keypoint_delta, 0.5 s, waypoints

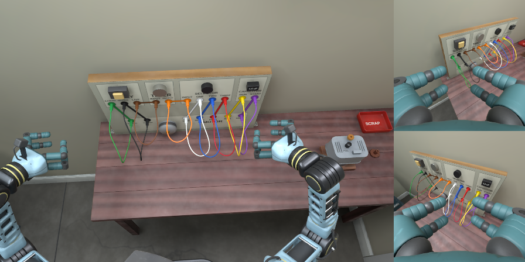R 188 767 399, -50 42 76, 84 0 55, 38, tips 19 -27 112, 19 27 112, -19 28 112, -19 -27 112. L -387 767 365, 41 42 81, 89 0 -45, 39, tips 19 28 112, 19 -27 112, -19 -28 112, -19 27 112. Base. Camera 1996, 0 89 46, 100 0 0

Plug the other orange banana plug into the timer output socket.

done
